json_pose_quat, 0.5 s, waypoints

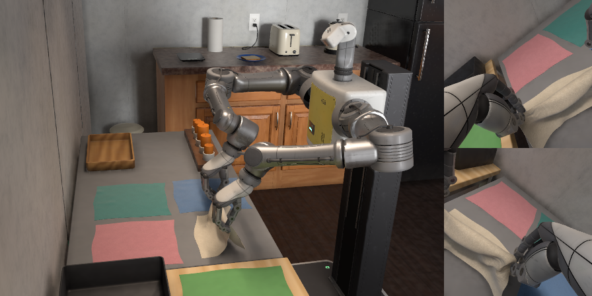R 545 197 89, -10 1 -99, 99 -1 -10, 0, tips 18 49 131, 24 64 134, 6 54 136, -11 53 131. L 550 395 101, -10 0 -100, -100 0 10, 0, tips 19 -54 130, 24 -67 135, 7 -59 134, -11 -60 131. Base. Camera 862 1627 853, -21 -90 -38, -98 22 3
{"right": {"position": [0.545, 0.197, 0.089], "rotation": [0.038, -0.709, -0.703, 0.033], "gripper": 0.000, "thumb": [0.018, 0.049, 0.131], "index": [0.024, 0.064, 0.134], "middle": [0.006, 0.054, 0.136], "ring": [-0.011, 0.053, 0.131]}, "left": {"position": [0.550, 0.395, 0.101], "rotation": [0.034, 0.707, -0.706, -0.035], "gripper": 0.000, "thumb": [0.019, -0.054, 0.130], "index": [0.024, -0.067, 0.135], "middle": [0.007, -0.059, 0.134], "ring": [-0.011, -0.060, 0.131]}, "base": [0.000, 0.000, 0.000]}

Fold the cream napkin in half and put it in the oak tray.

{"right": {"position": [0.551, 0.198, 0.067], "rotation": [0.038, -0.709, -0.704, 0.033], "thumb": [0.019, 0.067, 0.123], "index": [0.023, 0.055, 0.131], "middle": [0.006, 0.043, 0.131]}, "left": {"position": [0.561, 0.394, 0.079], "rotation": [0.035, 0.704, -0.709, -0.035], "thumb": [0.020, -0.068, 0.123], "index": [0.023, -0.054, 0.130], "middle": [0.006, -0.054, 0.131]}}
